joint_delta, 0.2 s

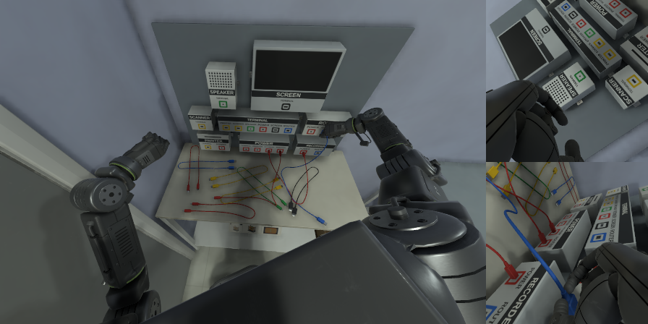R joints 31 61 -17 41 106 -68 -121, 503 -602 1059, 44 -21 -87, 43 90 -1, 3, tips 15 26 91, 16 46 90, 5 37 53, -9 35 47, -18 34 44. L joints 11 2 -6 129 33 -61 -102, 539 99 1256, 98 6 -17, -6 100 0, 10, tips 14 -23 90, 14 -56 91, 6 -36 62, -8 -33 55, -18 -33 50. Torso joints 932. Base. Head -22 52. Camera 117 -27 1595, 57 -23 -79, -37 -93 0

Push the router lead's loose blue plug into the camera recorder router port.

R467513512538513512520497t500508497i501495499m500500500r500500500l500500500 L501500500499500500500501t500500500i500500500m500500500r500500500l501500499 B500500500
